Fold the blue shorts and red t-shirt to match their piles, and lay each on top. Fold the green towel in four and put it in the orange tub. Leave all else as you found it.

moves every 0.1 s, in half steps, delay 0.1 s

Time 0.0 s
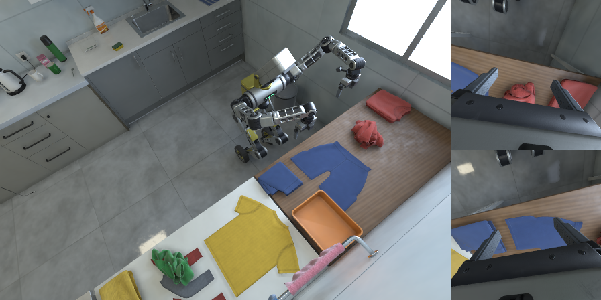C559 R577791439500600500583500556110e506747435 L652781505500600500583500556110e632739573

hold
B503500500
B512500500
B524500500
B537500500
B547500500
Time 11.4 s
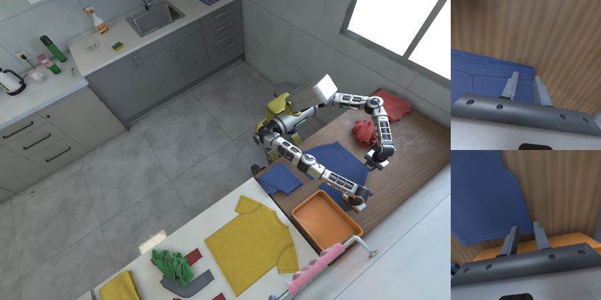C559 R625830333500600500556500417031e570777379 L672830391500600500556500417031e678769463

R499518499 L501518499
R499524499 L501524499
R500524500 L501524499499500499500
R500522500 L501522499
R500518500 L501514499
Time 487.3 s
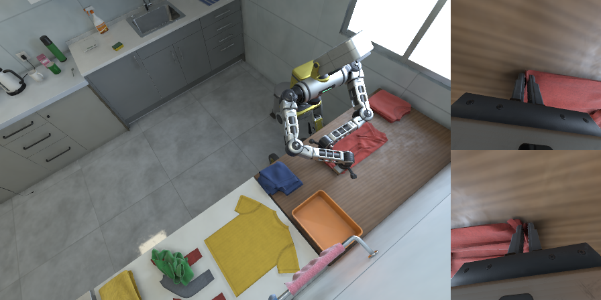C559 R631835389509599506417511445011e556769401 L610836416511599504582488555008e664779454

R503508503500500500494
L504508501
R503508503 L506508503
hold
R503506503 L504508501503500500490
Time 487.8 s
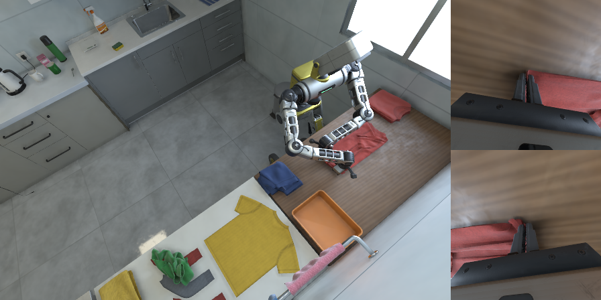C559 R631835389510599506417512445004e556769401 L610836417511599504582488555005e665779454

hold
L504510501
L504510501500500500500
hold
hold
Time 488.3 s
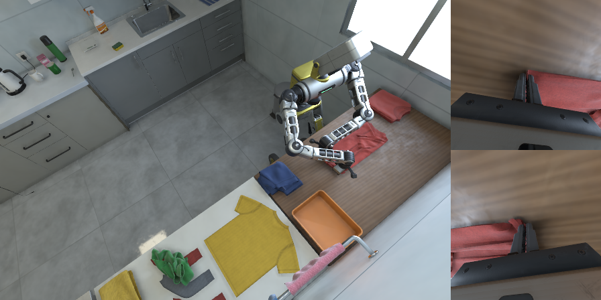C559 R631835389510599506417511445004e556769401 L610836417511599505582488555004e665779454

R504498504500498503500 L507498504500500500500
R508488506499498504500 L511488506499500501500
R513478507497500503500 L513476507497500503500
R513470507496500501500 L513468507497500503500
R514466508497500503500 L514464508497500503500
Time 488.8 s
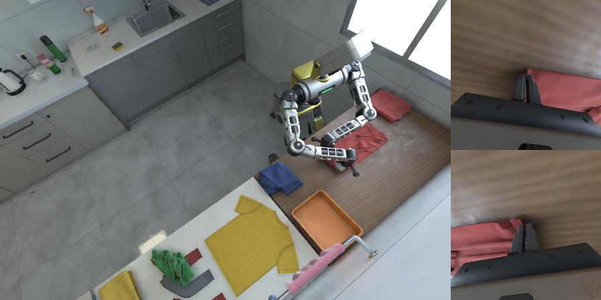C559 R633832391508600505417509444004e558768400 L613832418509600503583491556004e668779454

R517464511496500504500 L517464511497500503500
R521464516496500504500 L520462514496500504500
R525462517494500503500 L525460517496500504500
R534460520493500504500 L534460520494500503500e552466504
R540458523492500506500 L538458524493500504500e558460507
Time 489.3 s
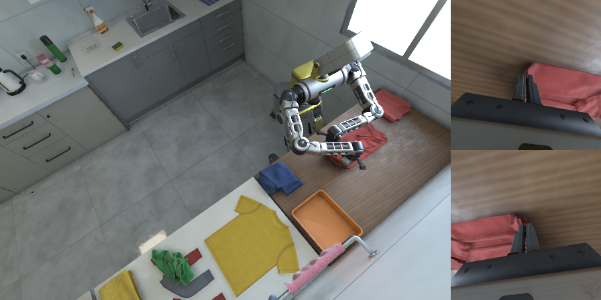C559 R639822394505600500417504444004e563763400 L618821422506600499583496556004e677777455

R544458530492500506500 L542458528493500504500e559474517
R545458531492500506500 L547458530493500504500e562472523
R547460530492500506500 L547462530493500504500e564462524
R547464530493500504500 L545464528493500504500e564468530
R547466530493500504500 L545466531494500506500
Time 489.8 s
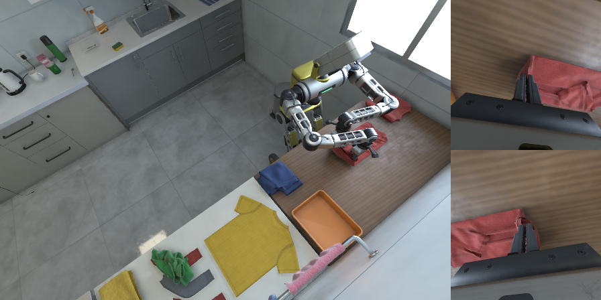C559 R651810402500600492417495444004e577756402 L630810429502600491583503556004e694767460

R545468531492500506500 L550466532493500507500
R550468532490500507500 L552468532492500506500
R552470535490500507500 L554470537492500506500
R552472535492498506500 L554472537492500506500
R551474534490498504500 L555474535492498506500
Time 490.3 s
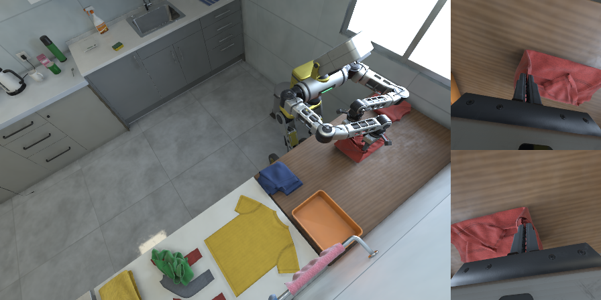C559 R663802410494599485418487445004e594750409 L643802438497599484583512555004e710763472

R547474530490500504500 L550474532493498504500
R542478528493500504500 L544478530493500504500
R534482523494498503500 L537482523494500503500
R525486517494500503500 L528486517497500503500
R514492508 L514492508499500501500
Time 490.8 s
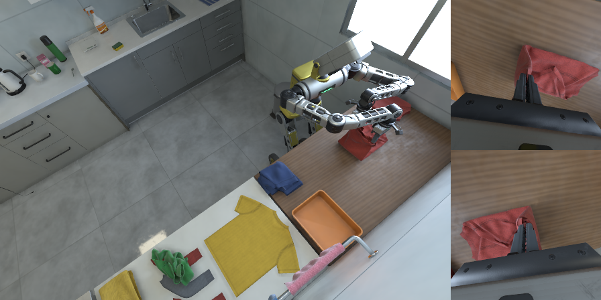C559 R675796418491597479419480445004e608746420 L655796446493597477582519555004e722761489

L504498504499500501500
hold
hold
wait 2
R499500499 L499500499 B500500502
R497500497 L497500497 B500500504
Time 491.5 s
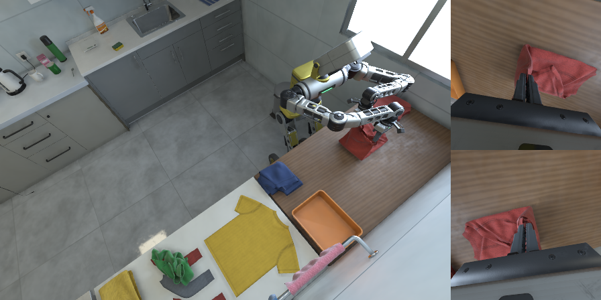C559 R676795419490597477419479445004e610745422 L657795447492597476581520554004e723761493

R496500496 L497500497 B500500506
R494500494500502500500 L496500496500502500500 B500500509
R492500492 L494500494500504500500 B500500511
R489500492500504500500 L493500493499504501500 B500500514
R487500490499504501500 L492500492499504501500 B500500516
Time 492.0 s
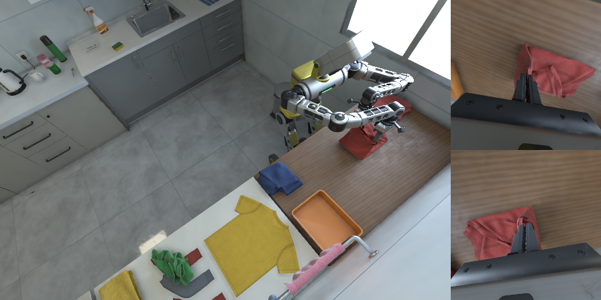C559 R677795420491597477420479444004e611745421 L658795448492597476581520556004e723761495

R484500487499506501500 L490500490500504500500 B500500518
R480500483500506500500 L487500487500506500500 B500500519
R479500482500506500500 L486500486500508500500 B500500520
R477500480500508500500 L483500486500508500500 B500500521
R476500479500508500500 L483500486500508500500 B500500522
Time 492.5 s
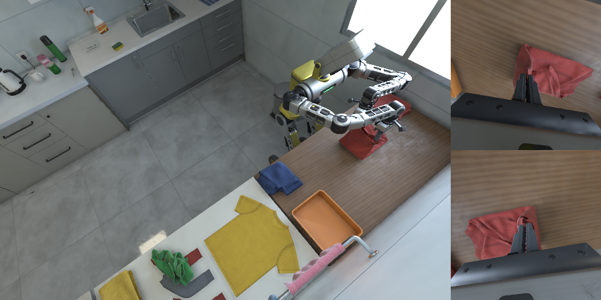C559 R679795421491597477421479443004e614745418 L659795449492597476580520557004e722761499

R475500477501508501500 L483500483499508501500 B500500523
R475500477500508503500 L482500482499508501500 B500500524
R473500476499508501500 L482500482500508500500 B500500524
R472500475500510500500 L482500482500508500500 B500500523
R470500473500510500500 L482500482500510500500 B500500522
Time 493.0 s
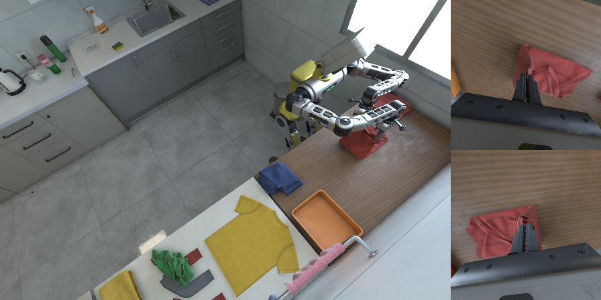C559 R680795422491597477422479442004e616745413 L660795449493597476579520558004e720761503

R472500475500510500500 L482500482500510500500e490492476 B500500522
R473500476500508500500 L482498482499508501500 B500500521
R475500477500508500500 L480498483499508501500 B500500519
R476500479499508501500 L482500484500508500500 B500500517
R477500480499508501500 L484500484500508500500 B500500516
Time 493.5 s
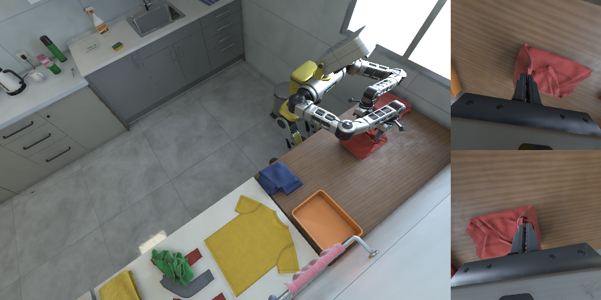C559 R679795422491597477421479442004e617745408 L659795449492597476579521557004e718761506

R477500480500506500500 L486500486499506501500 B500500514
R480500483500506500500 L487500487499506501500 B500500512
R483500486501506501500 L489500489500506500500 B500500509
R486500489501506501500 L490500490500506500500 B500500507
R489500489500504500500 L492500492
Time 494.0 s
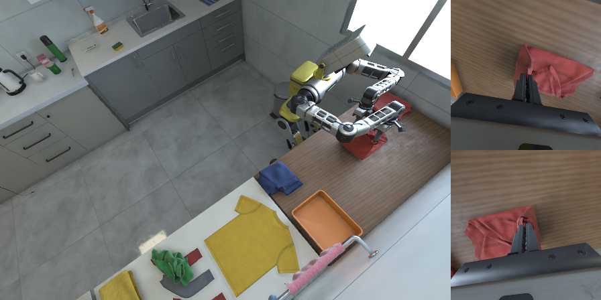C559 R678795421491597477420479444004e617746404 L658795448492597476580521556004e716761507

R490500490 L494500494500502500500 B500500502
R492500492499502501500 L494500494500502500500
R493500496 L494500497500502500500 B500500502
R496500496500502500500 L496500496 B500500504
R496500496500502500500 L497500497500502500500 B500500506
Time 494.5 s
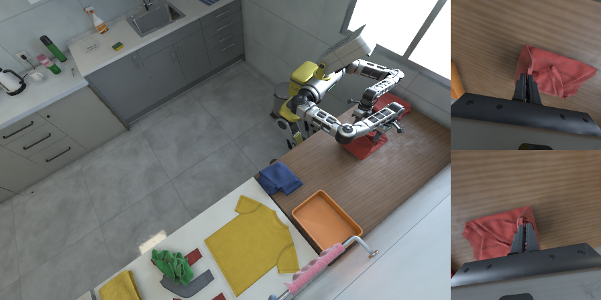C559 R676795419490597477419479445004e616746402 L657795447492597476581520555004e715760506

R496500496 L497500497 B500500507
R493500496500502500500 L496500496499502501500 B500500508
R490500493500504500500 L494500494499504501500 B500500509
R490500490 L493500493500504500500 B500500510
R489500489499504501500 L492500494500504500500 B500500512
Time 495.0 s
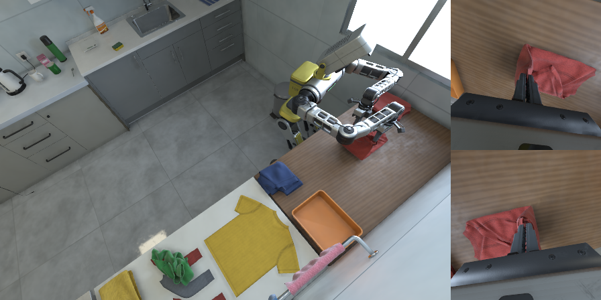C559 R677795420490597477420479444004e617746401 L658795448492597476581521555004e714761508

R487500490499504501500 L490500493500504500500 B500500513
R486500489500504500500 L492500492500504500500 B500500514
R484500487500504500500 L490500490500504500500 B500500515
R483500486500506500500 L489500489500506500500 B500500516
R482500484500506500500 L487500487499506501500 B500500517
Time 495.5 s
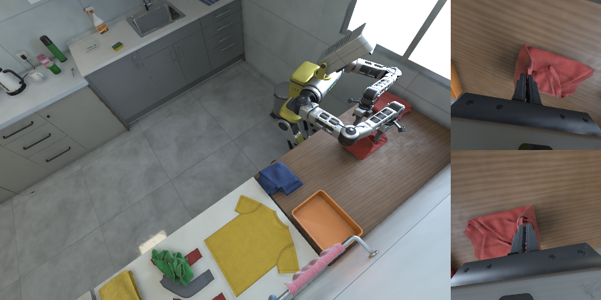C559 R678795420491597477420479443004e619746400 L658795448492597476580520556004e712760510

R482500482500506500500 L487500487499506501500 B500500517
R480500483500506500500 L486500486500506500500 B500500517
R479500482499508501500 L486498486500506500500 B500500517
R479500482499508501500 L484498487500506500500 B500500518
R479500482500506500500 L486500486499508499500 B500500518
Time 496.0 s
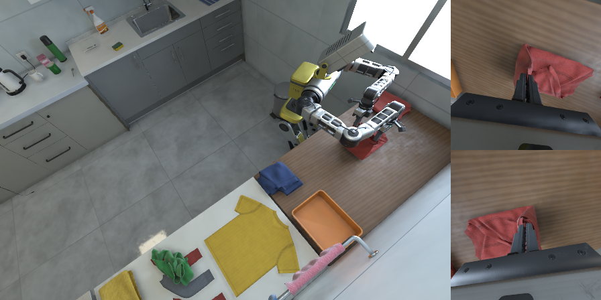C559 R678795421491597477420479443004e621746397 L659795448492597476580520557004e710760513

R479500482500506500500 L486500486499508499500 B500500518
R479500482501508501500 L486500486499506501500 B500500517
R479500482501508501500 L484500487499506501500 B500500517
R479500482500506500500 L484500487500508500500 B500500516
R479500482499506501500 L486500486500508500500 B500500515
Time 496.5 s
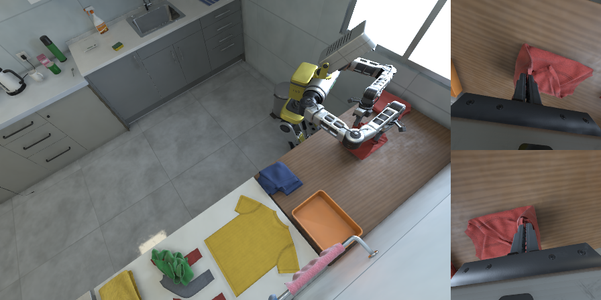C559 R679795421491597477420479443004e623747394 L659795449493597475580521557004e708760516

R479500482499506501500 L486500486500506500500 B500500515
R480500483500506500500 L487500487500506500500 B500500514
R482500484500506500500 L489500489500506500500 B500500513
R483500486500506500500 L489500489499504501500 B500500512
R484500487499506501500 L489500489499504501500 B500500511
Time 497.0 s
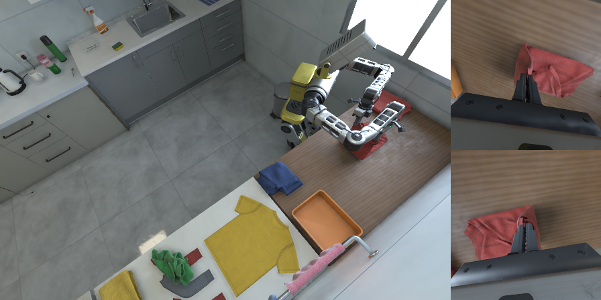C559 R678795421491597477420479443004e624747392 L658795448493597476581520556004e705760517

R484500487499504501500 L489500492500506500500 B500500509
R487500487500504500500 L490500493 B500500507
R489500489500504500500 L492500492500504500500 B500500506
R492500492 L493500493 B500500505
R493500493500502500500 L496500496 B500500504
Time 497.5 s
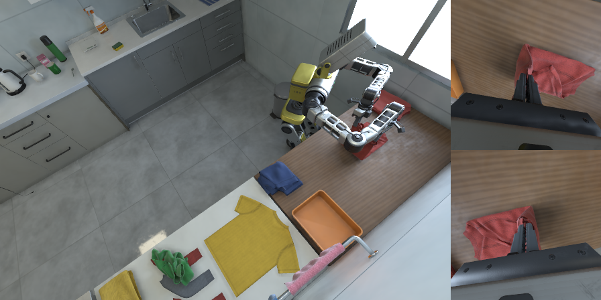C559 R677795420491597477420479444004e624747390 L658795448493597476581520555004e703760517

R494500494500502500500 L497500497499502501500
R494500497500502500500 L496500496
R494500497 L497498497500502500500
R496500496 L497498497
L499500499
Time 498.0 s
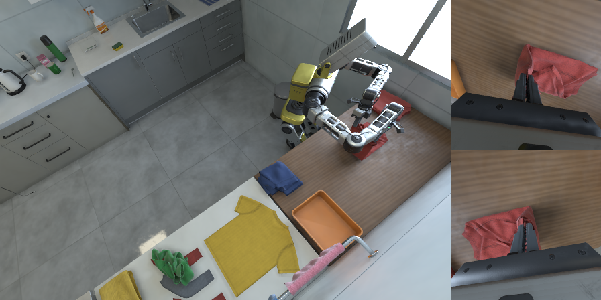C559 R676795419490597477419479445004e623747389 L657795447492597475581521554004e703760517

hold
hold
hold
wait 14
R511504508e510490507 L511504508499500501500
R523508514496500501500e525478517 L524508516496500501500
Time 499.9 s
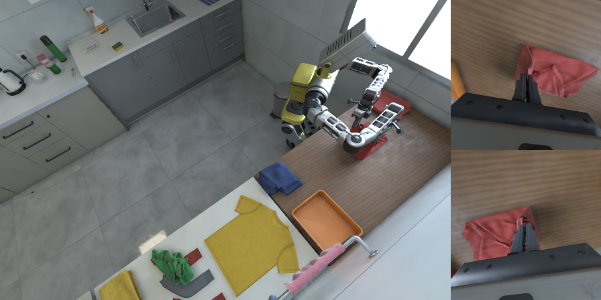C559 R676795419491597477419479445004e623747389 L657795447492597476582520554004e702760517

R533510521493500501500e538474527 L534512523494498503500
R535512524493498501500e538474530 L537514525493498501500
R538514527493498501500 L541516530493498501500
R542514528493498501500 L544514530493498501500
R544516530493500501500 L545516531494498503500
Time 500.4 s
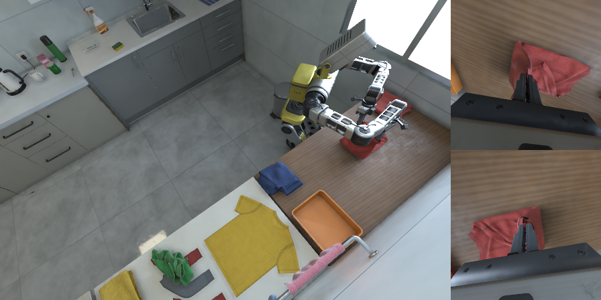C559 R685798425489595472420475446004e632742396 L667798454491595470581525554004e707764529

R544518527492500500500 L545520531494498503500
R541518527493498499500 L544520530493498501500
R538520527494498500500 L540520528493500501500
R538522524493498501500 L540520525493500501500
R538524524493498501500 L538524524494498500500
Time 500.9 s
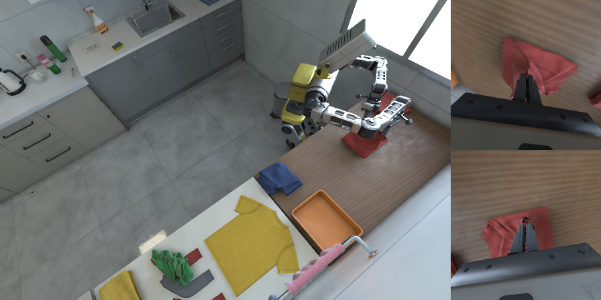C559 R696803432489593466420471447004e644744408 L677803461490593465579529553004e709768545

R538526524494498500500 L537528525494498500500
R535528524494498500500 L535530524494498500500
R534530523494498500500 L537530523494498500500
R534532523493498499500 L534532523494498500500
R531534520 L531532520493498501500
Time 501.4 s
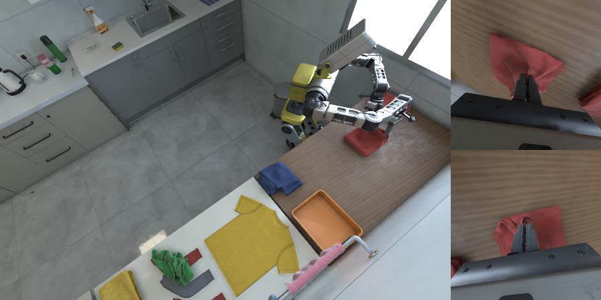C559 R706811439489591460422467447004e652749421 L689811468491591459579532553004e708772559

R530532518494498500500 L527532518e490506538
R527534516494498500500 L525534517494498500500e490504533
R524536516493498499500 L524538516494498500500
R523540514493498499500 L523540514493498501500
R521538513494498500500 L521536513493498501500
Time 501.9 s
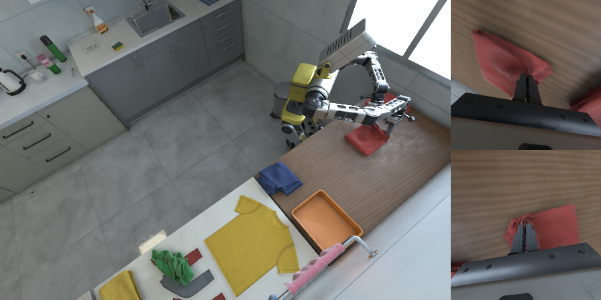C559 R714821443489589455422465448004e657755434 L696821473491588454578535552004e705775569

R517532511494498500500 L517532511494498500500
R513524507494498500500 L514524508
R507514504 L508514506
hold
hold
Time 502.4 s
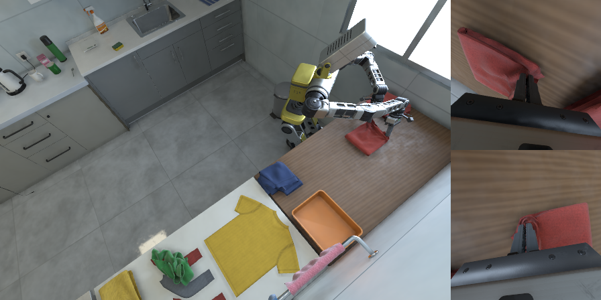C559 R717827446490587452423463448004e658761446 L699827475491587451577537552004e703778574

hold
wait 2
R497502503 L497502503
R496504504500500500510 L494504506499500501510
hold
hold
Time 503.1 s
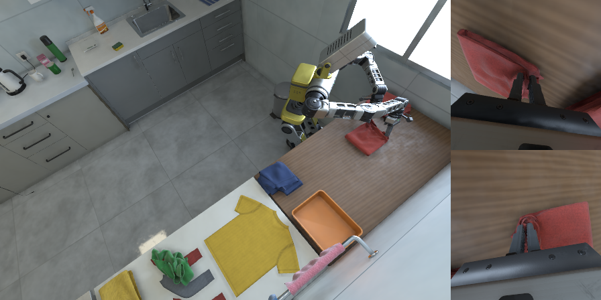C559 R717828446490587452423463448014e658761445 L699828476491587451577538552014e702778575

R499500501
hold
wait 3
L500498500
R501496504 L501494504
R503490508 L501490507
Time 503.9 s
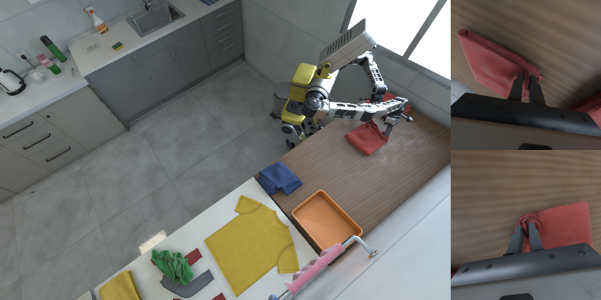C559 R717828446490587452423463448014e658761445 L699828476491587451577538552014e702778575

R504482513 L501484513
R503476514 L504478516
R501476513 L503476514
R501478510500500500503 L500476508501500499503
R500480503503500500500 L499480501
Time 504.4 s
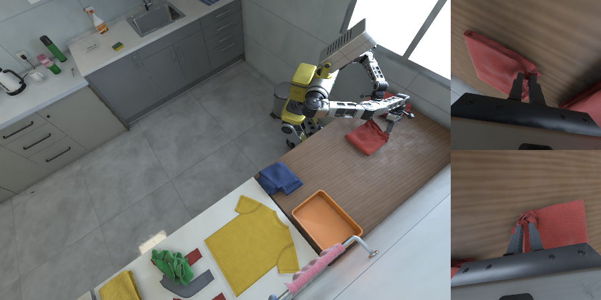C559 R717824449490587452423463448014e659759447 L699824478491586451577538552014e702775578

R497482497504500499506 L496482496504500499506
R494484489508502497500 L493484490511502497500
R492484489516502496508 L492484486516504496508
R489484486518504496500 L489484483517502494500
R487484484520504494508 L487484482518502493508
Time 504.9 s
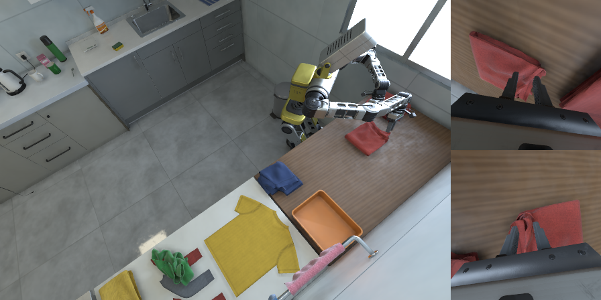C559 R716818448492590458422468447031e658755439 L698818477492590457578532553031e705773573

R487484482521504493500e479496431 L486484480520504494500
R487486482521502493507 L486486480520504494507
R487490484520502494500 L486488480520504494500
R490490487517504494504 L487490484517502494504
R492490489514504497500 L490490487514502494500
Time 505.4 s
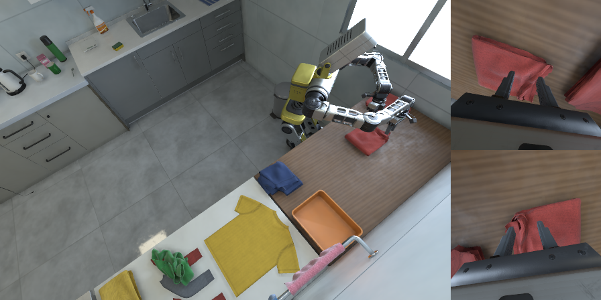C559 R713815444496597474419482444046e652753422 L695814473496596472581519555046e709770557

R493492493511502497500 L493492490511502497500
R496496496
L499500499501500499500
hold
hold
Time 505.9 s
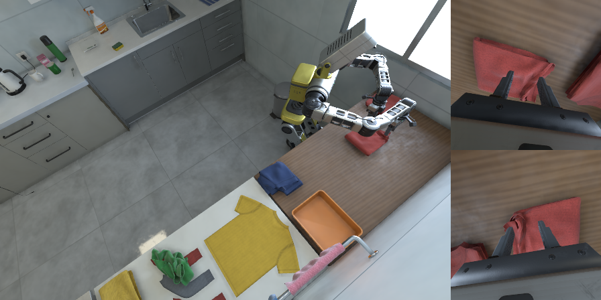C559 R711813442499599484417490445050e649753416 L693813470499598482582511555050e709768550

R507516504506500497486 L516514507506500497486
R516530510511500494472 L531528514511500494472
R517536511514500494500 L537536517516500493500
R516536513513500493500 L533536516513500493500
R510546507508500494500 L520544508507500496500
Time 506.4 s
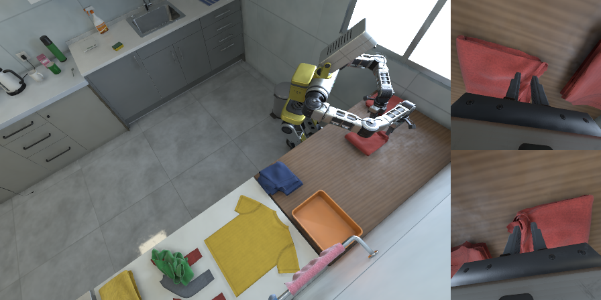C559 R714818444501600491417496444022e649756416 L698818472503599489583504556022e709768549

R504554501 L507556504
R500558500 L500562500e494520500
R499554501 L499558499
R500540500 L500538500
R500522500 L500520500
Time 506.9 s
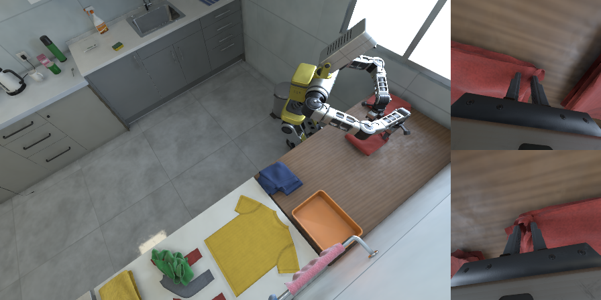C559 R715831445504600494417500444022e649764418 L700832474504600493583500556022e708773549

hold
hold
hold
R499500499 L499500501
R497478497 L497478500
R494454494 L494454497
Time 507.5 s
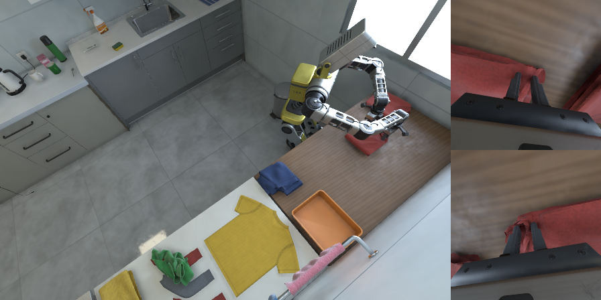C559 R715833445504600494417500444022e649765418 L700834474505600492583500556022e708774549

R494438494 L493438496
R493436496 L493434496
R493436496 L494436494
R494442497 L494440494
R497464497 L497462497
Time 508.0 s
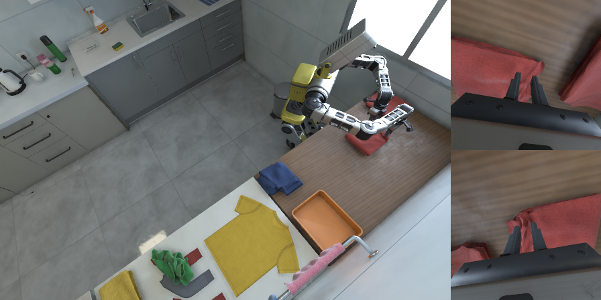C559 R713819444504600494417500444022e647757414 L699819473505600492583501556022e709768548

hold
hold
L500500500
B500500499
B500500492
B500500479
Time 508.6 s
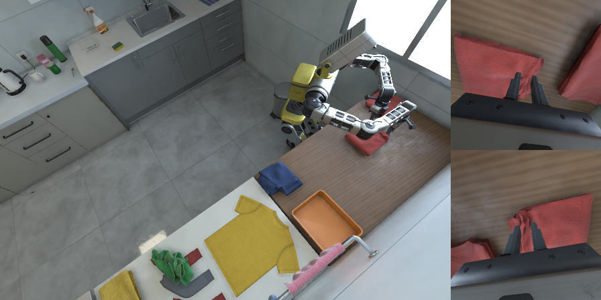C559 R713814443504600494417500444022e647755413 L698814472504600492583501556022e710766547

R499500499 B499500464
L499500499501502499500 B499500451
R499500499 L499500499 B499500441
R499500499 L500500497 B499500433
R499500499 B499500429
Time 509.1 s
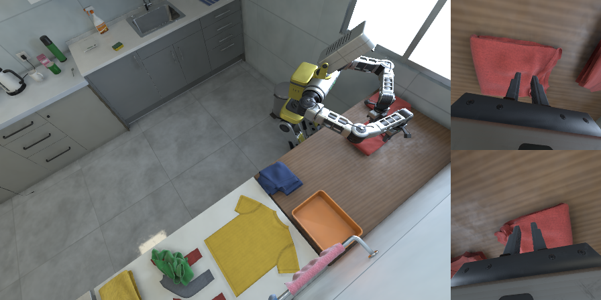C559 R702814428503600494410500457022e632755407 L691814458504600492590500543022e714766530

B499500428
B499500431
B499500437
B499500445
B499500457
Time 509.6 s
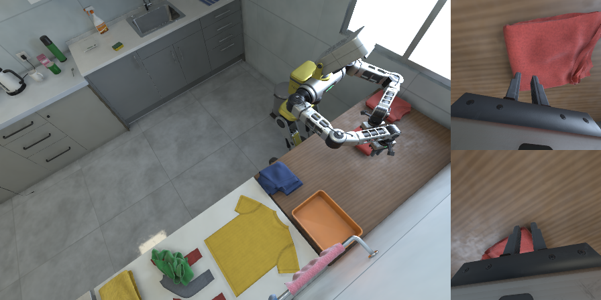C559 R677814404501600493402500481022e604755402 L675814437502600492598500518022e715766500

B499500471
R501500501 L501500501 B499500486
R504500501 L503500503 B494500496
B481500501
B469500501
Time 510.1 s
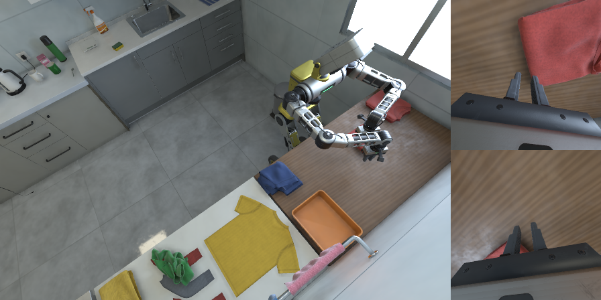C559 R666814398500600493400500491022e594755403 L667814431501600492600500508022e713766490

B467500500
B477500499
hold
hold
hold
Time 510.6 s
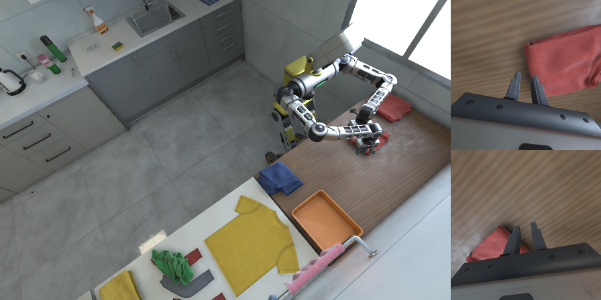C559 R659814409501600493400500491022e587755414 L660813442501600491600500508022e706766501

hold
hold
hold
R490498499500492500503
R479496496501484501506
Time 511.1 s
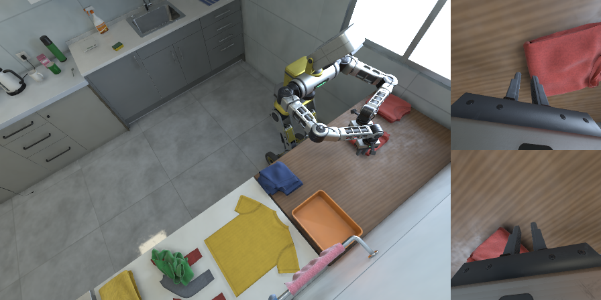C559 R660814408500600493400500491022e587755413 L661814441501600491600500508022e707766500

R467496493503478500500
R463496492504474501504
R460494492503472503500
R459492490503470503505
R455494492504466501500
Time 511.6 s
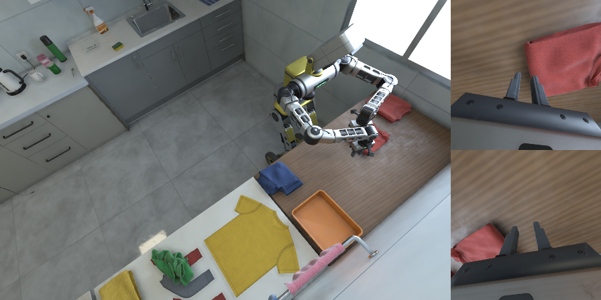C559 R652813407501600495404499470032e579755410 L661814441501600491600500508022e707766500

R455494492504466501503
R456494493503466503500
R458494494503464503503
R459496496503464500500
R465496499503466500500 L501500499500500500503
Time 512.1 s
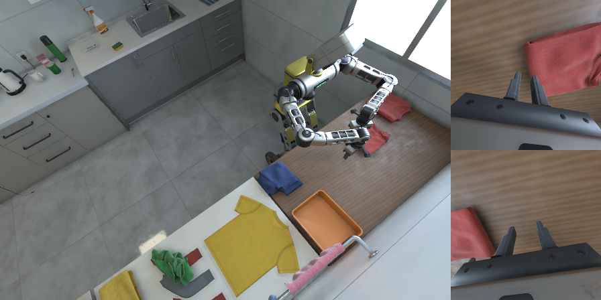C559 R640811405500600498419499441043e567754406 L661814441501600491600500508022e707766501

R472496503501466501500 L507500496501498499500
R477498506501468501500 L513500490500494497505
R480500508501468501500 L516500487500492497500
R484500510500468500500 L520500486501490496505
R486500511499466499500 L523498483501490496500
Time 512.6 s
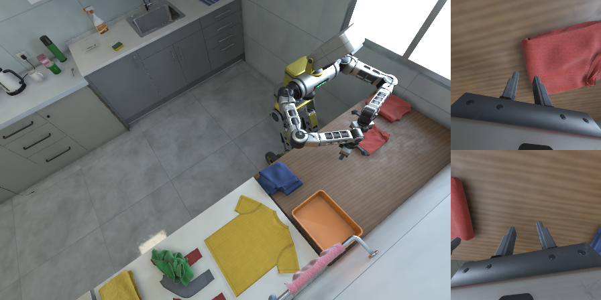C559 R632810405500600500441500419043e560753405 L663814439503600492599498512030e707765500

R484500513499464499500 L524498482501488496504
R486500514499464499500 L525500483501488496500
R486500514497464497500 L525500483500488494504
R487500516497464497500 L524500482500488494500
R487502516497462497500 L523498480501488496500
